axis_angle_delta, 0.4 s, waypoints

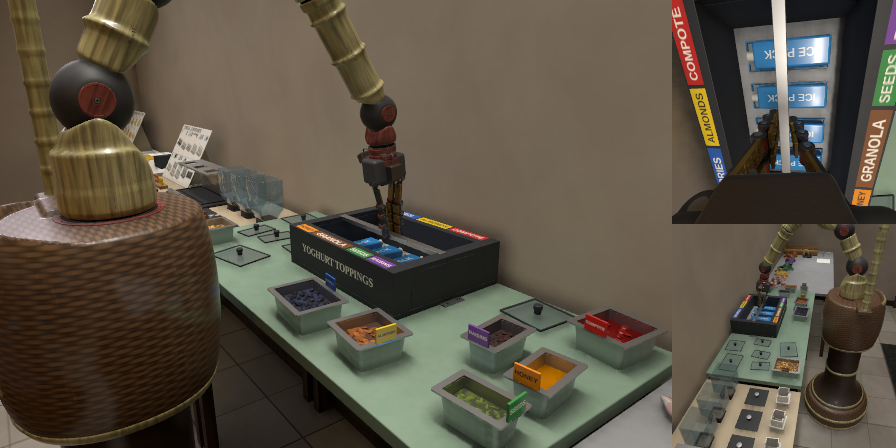R 641 -38 118, 12 0 -99, -99 1 -12, 16. Base. Camera -120 -944 491, 53 80 -29, 83 -56 -3

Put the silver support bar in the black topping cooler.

position: 0.0 0.0 -0.1; rotation: 0.83 -0.56 0.07 0.3; gripper: 3.3
